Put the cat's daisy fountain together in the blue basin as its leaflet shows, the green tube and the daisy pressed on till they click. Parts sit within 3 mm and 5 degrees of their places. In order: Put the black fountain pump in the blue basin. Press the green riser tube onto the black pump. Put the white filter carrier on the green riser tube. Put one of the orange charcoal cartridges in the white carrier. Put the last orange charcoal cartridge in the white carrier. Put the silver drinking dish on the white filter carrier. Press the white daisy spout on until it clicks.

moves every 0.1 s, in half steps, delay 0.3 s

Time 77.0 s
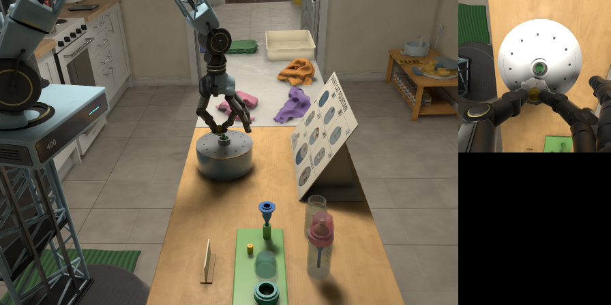C531 R486655561500600499600500495014t500479675i530594676m500517676r470594676e425491535

hold
hold
hold
hold
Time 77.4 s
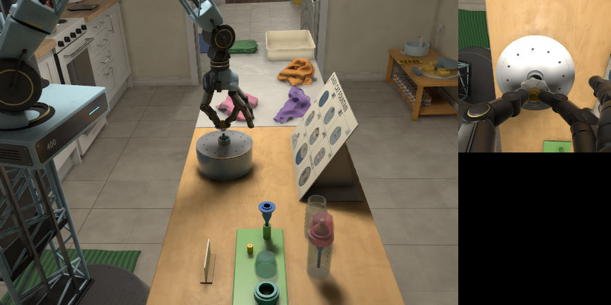C531 R487654565500600500600500494014t500479675i530594676m500517676r470594676e426492537

R504508501499500510500
R506518502500500518500
R507526501501500517500
R503526500
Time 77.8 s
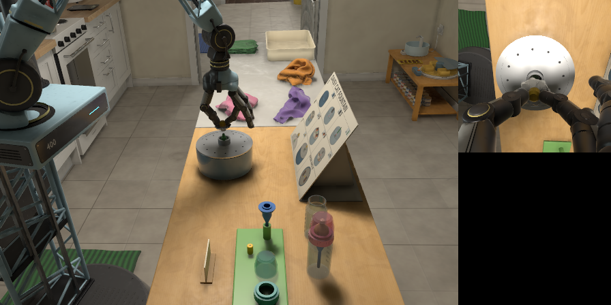C531 R487655565498600500600502494014t500479675i530594676m500517676r470594676e427492536

R498520499
R500518500
R500518500
R500516500
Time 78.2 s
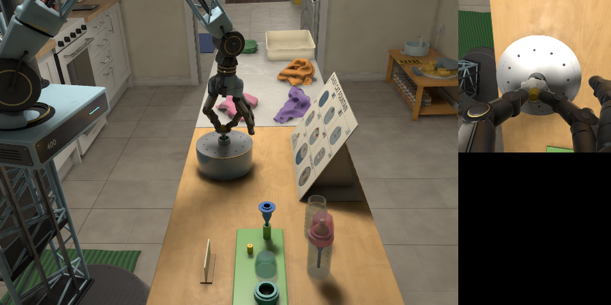C531 R488659565491600501599510495014t500479675i530594676m500517676r470594677e433497536

R500516500
R501522498m500474489
R500524500t500519492m500472488
R498526499
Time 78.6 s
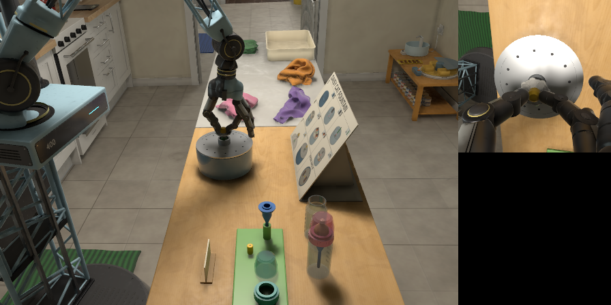C531 R488661565491600501599509494014t500479675i530594676m500516676r470594677e435498536

R498528499
hold
hold
R498516499
R498504499
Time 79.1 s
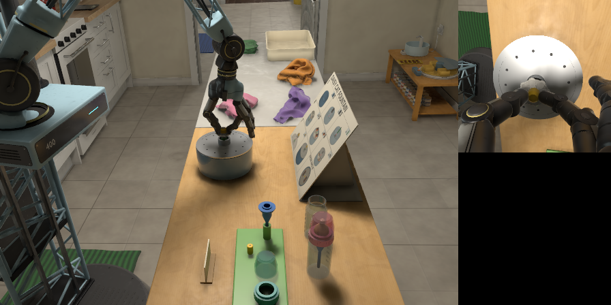C531 R488662565491600501599509494014t500478675i530594676m500516675r470594677e435499536

R498498499
R498494499
R498494499
R500494500
hold
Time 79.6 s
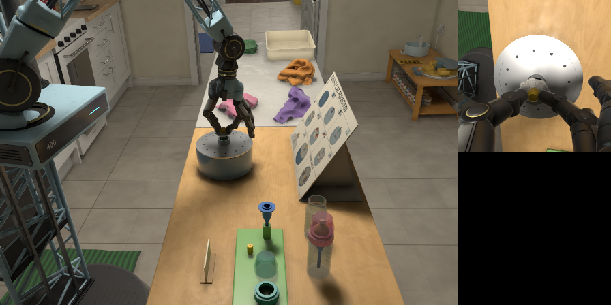C531 R488661565490600501599510494014t500478675i530594676m500516676r470594677e434498536

hold
Rt500515495i500501500m500480491r500501499
Rt500509497i500503499m500486493r500503499
hold
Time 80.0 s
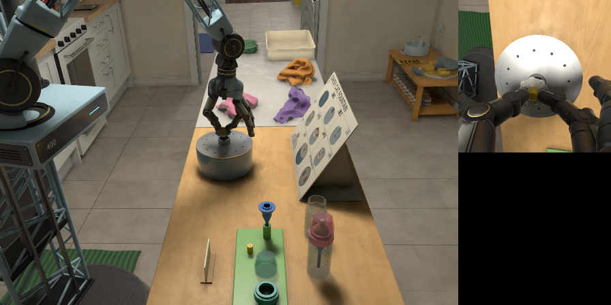C531 R488660565491600501599509494007t500481674i530594676m500512676r470594677e434497536

R498506499t500505498i500505498m500489494r500506497
R498496499t500491502i500514493m500505500r500514492
R498480499t500477503i500520488m500524502r500519488
R498458499t500476503i500521486m500529503r500520487
